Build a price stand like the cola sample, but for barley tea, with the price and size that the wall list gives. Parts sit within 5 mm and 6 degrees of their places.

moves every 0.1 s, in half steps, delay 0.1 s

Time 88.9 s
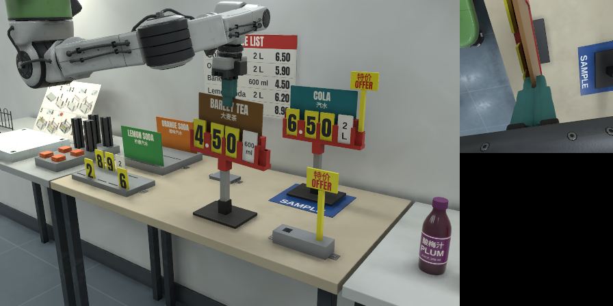C518 R500560553496600504561500579003e470512475

R498506499
R498504499
hold
R500500500
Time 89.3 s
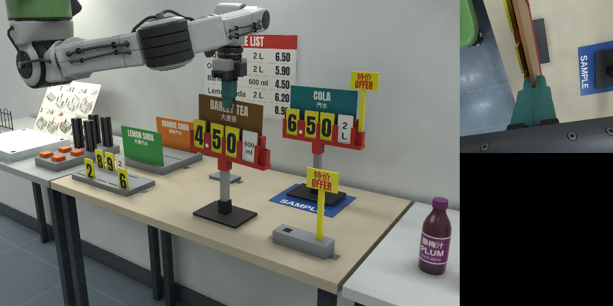C518 R500561553496600504561499579003e470513475

hold
hold
hold
hold
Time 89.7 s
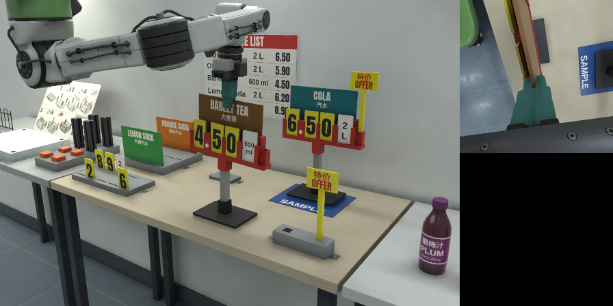C518 R500561553496600504561499579003e470513475

hold
hold
hold
hold
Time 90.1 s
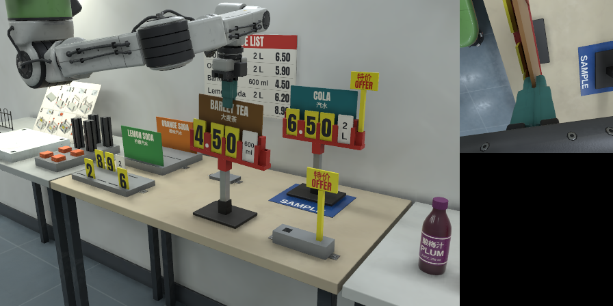C518 R500561553496600504561499579003e470513475

R498500499500500500525
hold
R500500500
hold
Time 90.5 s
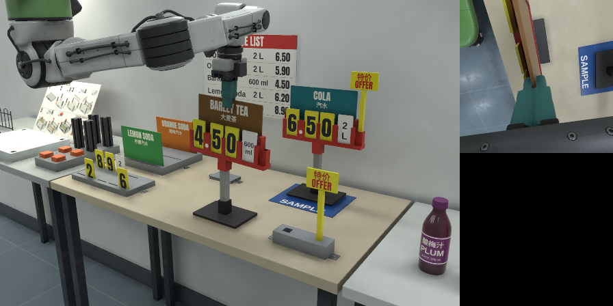C518 R500561553496600504561499579003e470513475

hold
hold
hold
hold
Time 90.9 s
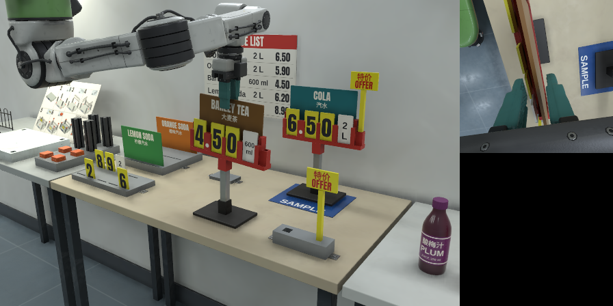C518 R500561553496600504561499579028e470513475

R500490500
R500470500
R506452492
R522444476
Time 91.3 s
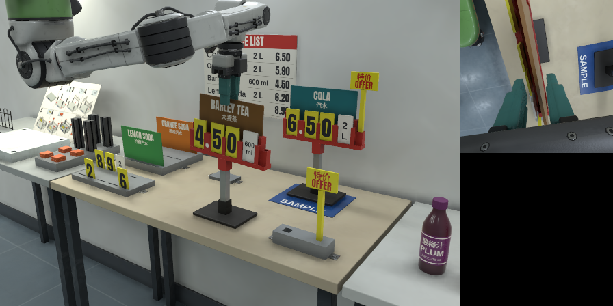C518 R500557553496600504561500579028e470511476

R542454456
R562478436498500499500
R574500422
R579508418
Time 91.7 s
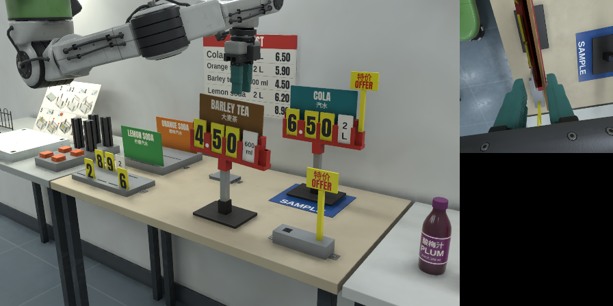C518 R510550542496600503561500579028e468507473

R578508420499500497500
R578508420498500496500
R577508417
R579508418497498498500
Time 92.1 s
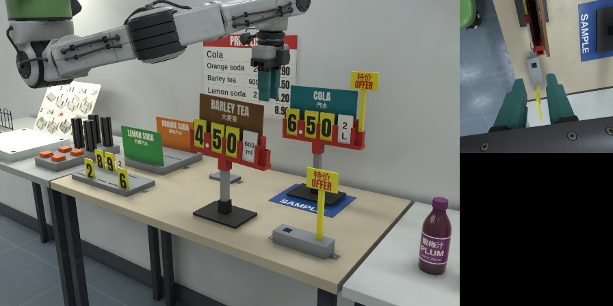C518 R527551525497600503561500579028e467509471

R578508420
R578510420498500496500
R575518423498500496500
R570538427496500495500
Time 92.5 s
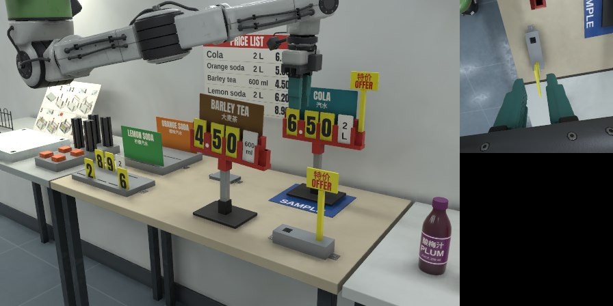C518 R543554508498600502561500579028e469509474

R559564443
R539588461
R521602480
R509606494
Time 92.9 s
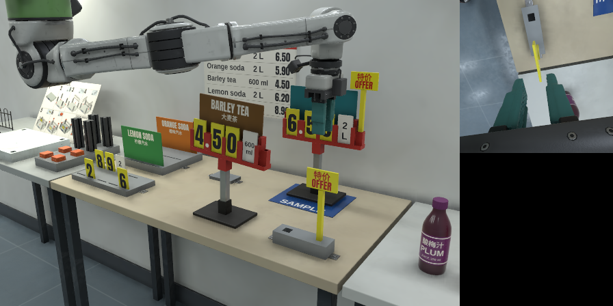C518 R554568497500600501561500579028e473515480

R503600502
R501584503
R499566502
R498550499
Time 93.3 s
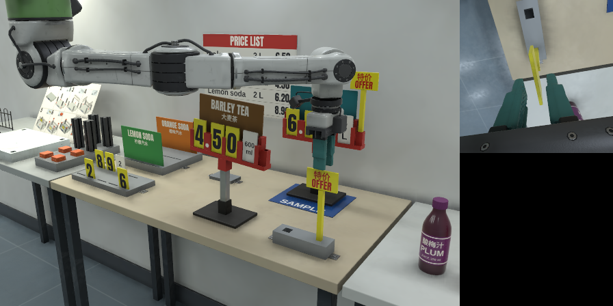C518 R554588497500600500561500579028e474526480

R500534500
R500516500
hold
hold
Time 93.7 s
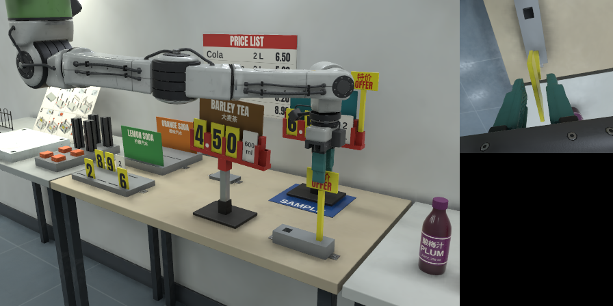C518 R554594497500600500561500579028e474530480

R500498500500500500472
hold
hold
hold
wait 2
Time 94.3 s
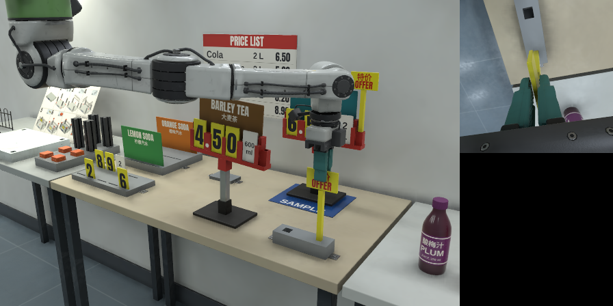C518 R554594497500600500561500579007e474530480

hold
hold
R500492500
R500472500
R499444502
